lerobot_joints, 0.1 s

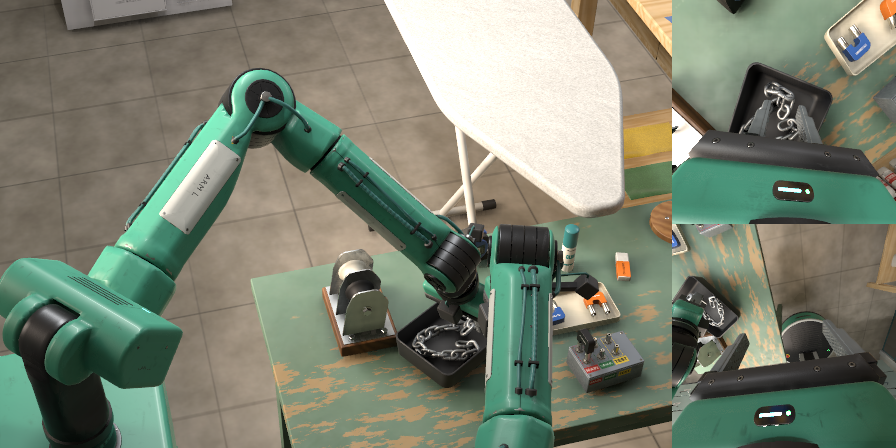R joints 104 -2 -88 66 102 -97 69, 612 121 249, 0 0 -100, 0 -100 0, 110. L joints -60 138 35 99 84 -55 96, 651 377 48, 27 23 -94, 66 -75 0, 38. Torso joints 535. Camera 181 -791 1449, 15 71 -69, 97 -23 -3
{"right_j1.pos": 104.0, "right_j2.pos": -2.0, "right_j3.pos": -88.0, "right_j4.pos": 66.0, "right_j5.pos": 102.1, "right_j6.pos": -96.9, "right_j7.pos": 69.1, "right_grip.pos": 100, "left_j1.pos": -60.4, "left_j2.pos": 137.7, "left_j3.pos": 35.3, "left_j4.pos": 98.9, "left_j5.pos": 84.5, "left_j6.pos": -54.5, "left_j7.pos": 95.7, "left_grip.pos": 34, "t1.pos": 534.8}

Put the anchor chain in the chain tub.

{"right_j1.pos": 104.0, "right_j2.pos": -2.0, "right_j3.pos": -88.0, "right_j4.pos": 66.1, "right_j5.pos": 102.1, "right_j6.pos": -96.9, "right_j7.pos": 69.1, "right_grip.pos": 100, "left_j1.pos": -59.0, "left_j2.pos": 137.4, "left_j3.pos": 35.4, "left_j4.pos": 99.5, "left_j5.pos": 85.4, "left_j6.pos": -55.5, "left_j7.pos": 95.0, "left_grip.pos": 34, "t1.pos": 534.8}
